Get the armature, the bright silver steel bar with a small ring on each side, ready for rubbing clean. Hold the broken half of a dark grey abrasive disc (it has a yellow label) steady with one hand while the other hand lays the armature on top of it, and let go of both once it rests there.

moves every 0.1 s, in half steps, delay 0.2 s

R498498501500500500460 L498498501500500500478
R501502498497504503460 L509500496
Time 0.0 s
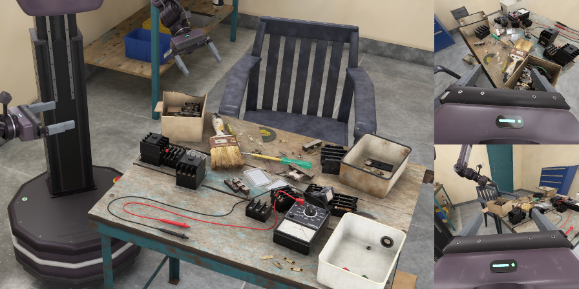C534 R409714606581507559559499419110e307657620 L501724701551550430415517450110e509633760

R504510495493512508460 L528504489501498502500
R506514493492518512500 L550508479502498507500e486452519
R505514491492520512500 L568510472504498509500
R505514489494520513460 L582510469505498510500
R505514489494520513460 L589510467505496510500
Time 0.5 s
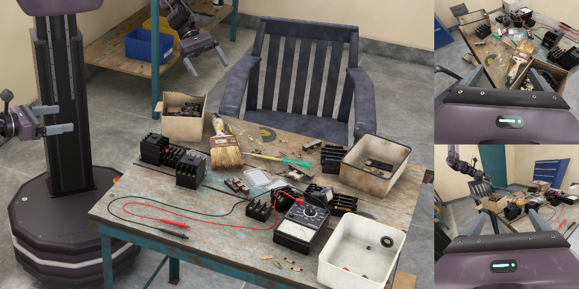C534 R410716604585515550551499414089e305656621 L509725697550552431415515450095e508628763

R507514492494518515470 L589512465505496510500
R505516491494518515500 L587512465505496510500
R505514491494518513500 L587512467505496510500
R503514490496520513500 L589512467505496510500
R502514492496520515500 L587512465505496510500
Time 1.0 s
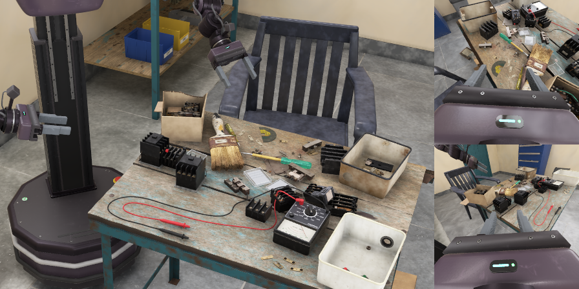C534 R412721601590529533535499406040e300655623 L534729687548559435416510447088e504620767

R502514492496518515500 L587512465505496510500
R503514490498518514500 L587510467505494510500
R503514490498520514500 L587510467505494510500
R503514490497520516500 L585510464505496510500
R503514490498518514500 L582512468506496508500
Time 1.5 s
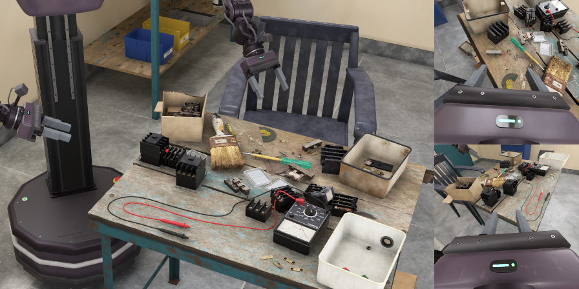C534 R414725598589543516517500402040e297653624 L559732677544567440418504444088e507625763

R501514490498518514500 L575510470504496507500
R500514492500518515500 L564506475505496506500
R499508496501512511500 L547502480503496503500
R498502499499506504500 L533502487501498502500
L519500493501498502500
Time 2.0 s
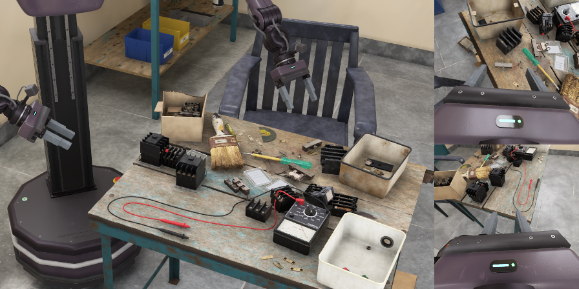C534 R415729596584555500500500400040e296653625 L580735669541572445419501441088e512636753

R498498501500500500500
R498498501
hold
hold
hold
hold
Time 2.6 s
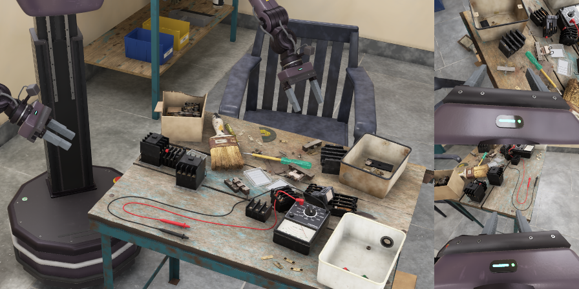C534 R415729595583556499499500400040e296653625 L584736667541574446420500440088e513639750

R495498503 L497496503
hold
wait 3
R498504499 L496502499
R498518501e505518497 L496516501e501520496
R498534501e505536497 L498532501e501536496
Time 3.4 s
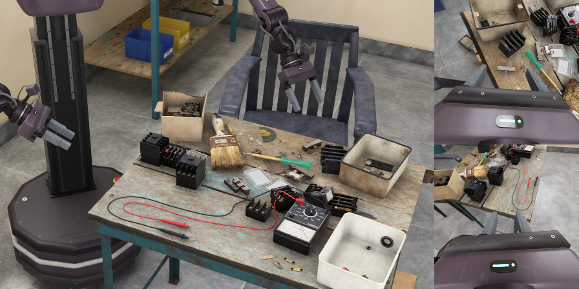C534 R415729595583556499499500400040e296653625 L584736667541574446420500440088e513639750

R499546502e505546497 L498544501e502546494
R500548500e507546498 L500546500e502548492
R498544501e505542497 L499542502e502544494
R498536501e502540499 L498536501e501542498
R498534501e501540498 L496530499e500540500
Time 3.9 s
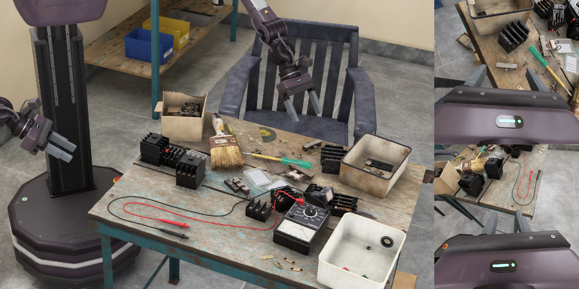C534 R415740595583556499499500400040e297662624 L584747668541574446420500440088e513648749

R498526501e498536499 L495524503e499536502
hold
L499500502
hold
hold
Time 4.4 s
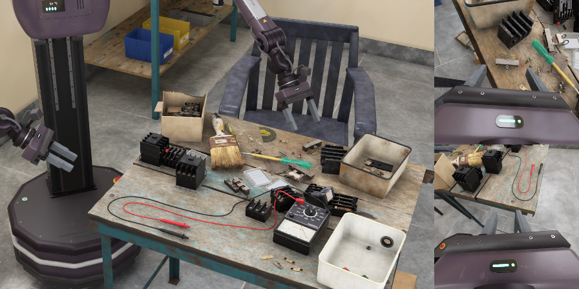C534 R415747596583556499499500400040e296671625 L584753667541574446420500440088e513657750

L498498501
L501500498
L508506486
L517516471
L521528462
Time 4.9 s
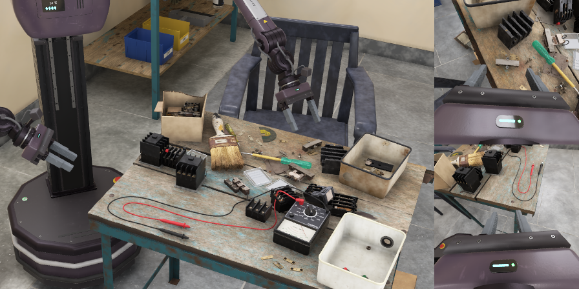C534 R415747596583556499499500400040e296671624 L584754667541574446420500440088e513657750

L523536463
L516536473501500498500
L508530486
L504522495
L500516500
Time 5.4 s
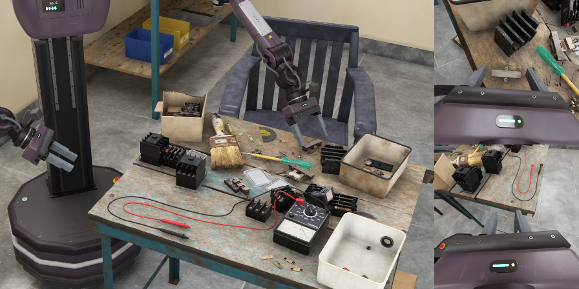C534 R415747595583556499499500400040e296671624 L590763658541574446420500440088e515666738

hold
L498500501
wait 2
L498496499500500500460
L498496499500500500460
L498498501500500500460
L498498501500500500460
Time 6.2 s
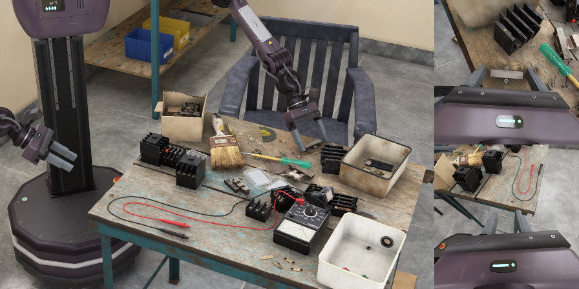C534 R415747596583556499499500400040e296671625 L590766658541574446420500440088e515669735

L498498501500500500460
L498498501500500500490
L498498501500500500490
L498498501500500500490
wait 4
L498478501
L494456500500502500500
L479434492498504499500
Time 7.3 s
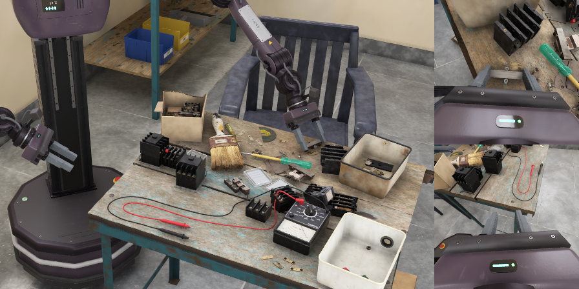C534 R415747596583556499499500400040e296671624 L590766658541574446420500440069e515669734

R496498501 L459424482498508499500
L436434471500512500500
L416452461500512500500
L407470454500512500500
L405482454500512500500
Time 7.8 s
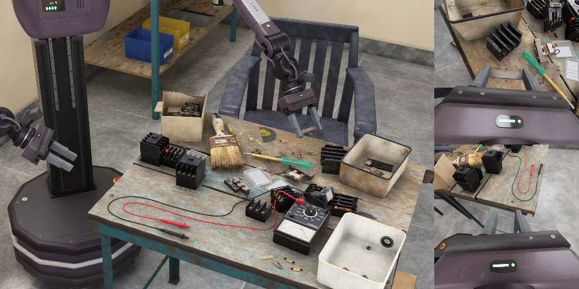C534 R415747596583556499499500400040e296671625 L582751654538574444417500445069e515660744

L403488455500512500500
L403488455500512500500
L403488455500512500500
L401490455500512500500
L401490455500512500500
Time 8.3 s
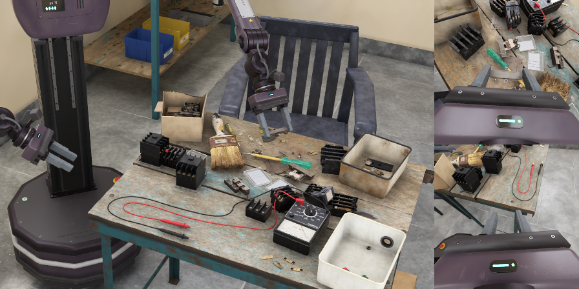C534 R415747595583556499499500400040e296671625 L556746641532574440411501454069e514658747

L403488455499514502500
L402488457498514501500
L402490457498512499500
L402490457500512500500
L403488455500512500500
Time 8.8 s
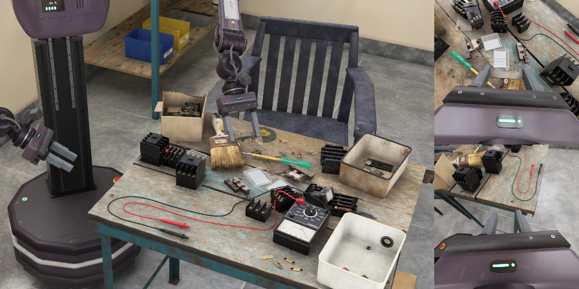C534 R415747595583556499499500400040e296671624 L530744629523573436406500465069e515660743

L403488455500512500500e504518451
L403490455500512500500e502516442
L403488455500512500500
L402488457500512500500
L402488457500512500500
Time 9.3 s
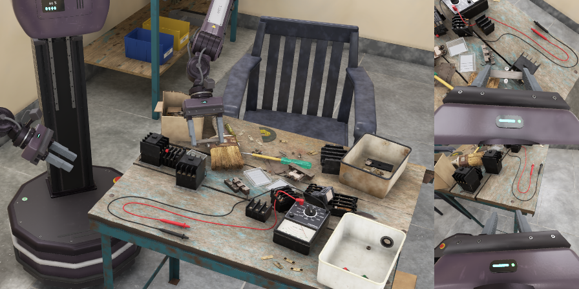C534 R415747595583556499499500400040e296671625 L503741616517573434403500476069e516665731

L402490457500512500500
L402490457500512500500
L404494458500512500500
L406504458500512500500
L410518459498512499500
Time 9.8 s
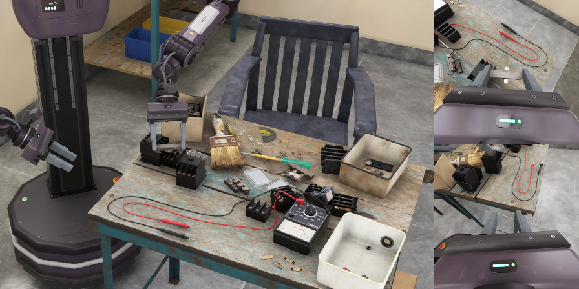C534 R414747595583556499499500400040e296671625 L476739604509574433401500487069e513672714

L422544467498512499500
L439568474499512502500
L463578485499508502500e473528469
L483576495500506500500
L495564503
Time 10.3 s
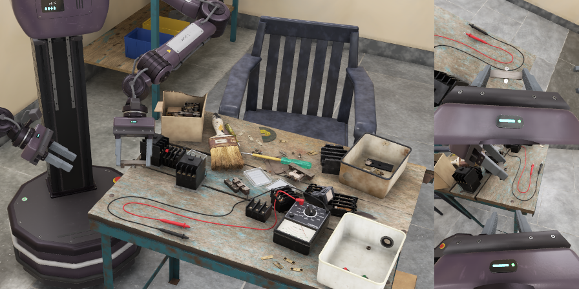C534 R414747595583556499499500400040e296670625 L454748594501574432400500498069e505680698

L499550504
L501534502
L501524502
L499510502
hold
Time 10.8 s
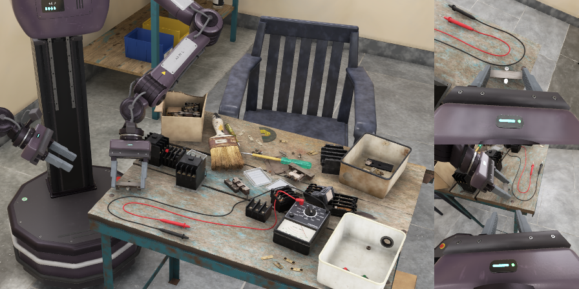C534 R414747595583556499499500400040e296670625 L452765593500574433400500501069e501686695

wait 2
L501498502
L503500503
hold
L503500503
hold
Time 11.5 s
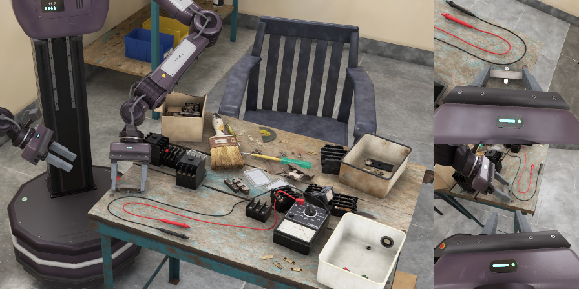C534 R414747595583556499499500400040e296671625 L452766593500574432400500501069e500686695

hold
hold
L501500502500500500513
hold
hold
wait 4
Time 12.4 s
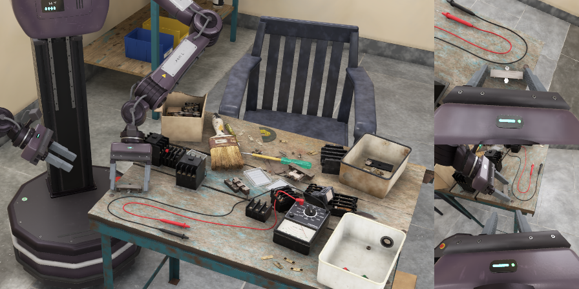C534 R414747595583556499499500400040e296671625 L452767593500574432400500501082e501686695

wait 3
L498498499
hold
L498498501
L499498502
hold
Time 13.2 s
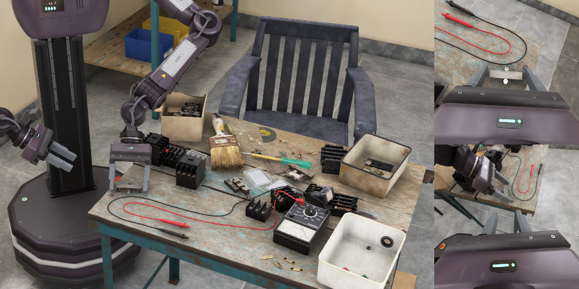C534 R414747595583556499499500400040e296671625 L452766593500574432400500501082e500686695

L501496502
L501484502
L499466502
L501442502
L507422506502500501500
L520412518508498500500
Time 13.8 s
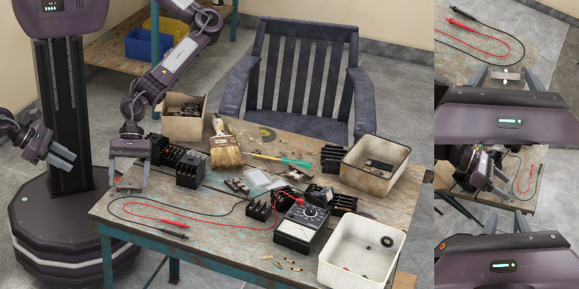C534 R414747595583556499499500400040e296671625 L452761593500574432400500501082e501685695

L535414531515498500500
L556434545516498501500
L573458558516498501500
L582482568518498501500
L586500571518498501500
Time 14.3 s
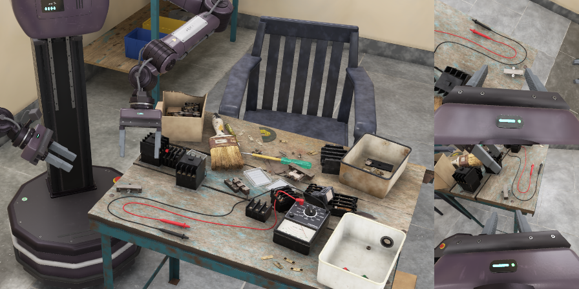C534 R414747595583556499499500400040e296671625 L461741600500580440400500500082e508676700

L586510571516498501500
L584512570516498501500
L584512570516496501500
L586512571516498501500
L584512568516498501500
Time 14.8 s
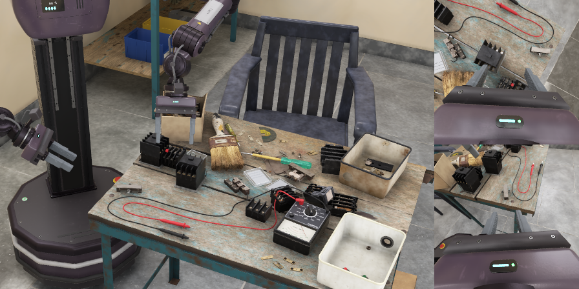C534 R414747595583556499499500400040e296671625 L485742619501588453400499498082e514668717

L584512570516498501500
L584510570516498501500
R499500502 L584510570516498501500
R510502501 L582510568516498501500
R520506502 L582510568516498501500
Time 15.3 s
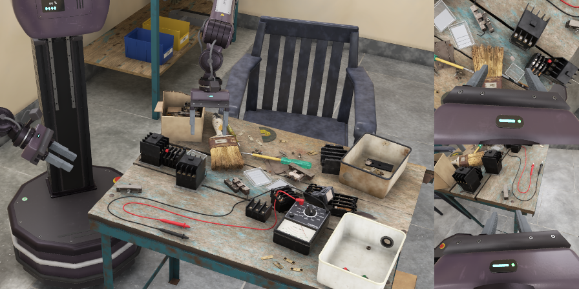C534 R415747595583556499499500400040e296671625 L508745638501595467400499496082e516663731

R533512501 L584510570516498501500
R544516500 L584510570516498501500
R552516500 L582510569517498499500e502490499
R554518501500498500500 L582510569517498499500
R549518502 L582510568516498501500
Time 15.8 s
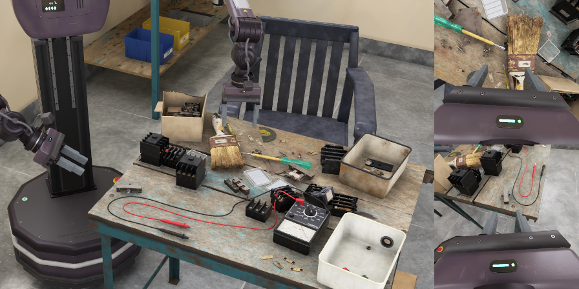C534 R423750595583556499499500400040e302674622 L532748656500598482400499494082e516660738

R544516500 L577516566516498501500
R537512500 L565522556515498500500
R529510500 L550528544513498499500
R521508500 L530532527
R514504502 L511530513
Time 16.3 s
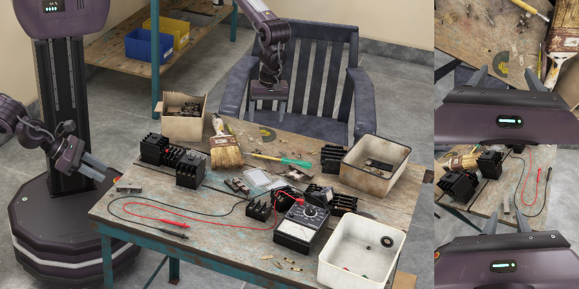C534 R436755595583556500500500400040e314679618 L553754673499600497400499492082e516659735

R506500502 L501516504502500499500
hold
hold
hold
hold
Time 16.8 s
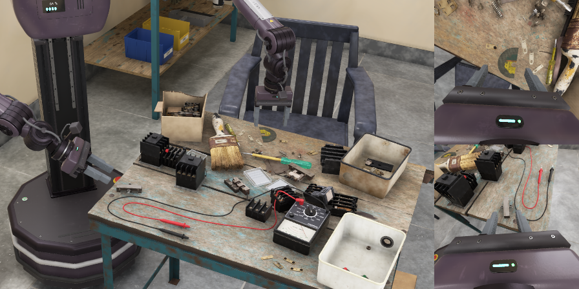C534 R439756595583556500500500400040e318681618 L556759676500600500400500492082e516662732

R512506501 L498510501498498499486
R525514501 L498522501
R530522503 L498530501
R530526503 L498530499
R522528502501502498500 L498526501
R512524501 L496518501
